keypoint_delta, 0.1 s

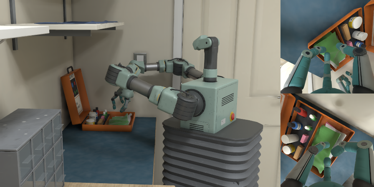R -105 512 2155, -29 93 22, 95 31 -6, 9, tips 0 0 147, 16 9 108, -16 10 108. L -109 509 1950, -28 94 19, -95 -29 6, 23, tips 0 36 147, 10 -6 147, -10 -6 147. Base. Camera 643, 0 21 98, 100 0 0

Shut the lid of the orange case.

R500500500496499501504502500t500500500i500500500m500500500 L492508508503502498494500499t500500500i500500500m500500500 B500500500
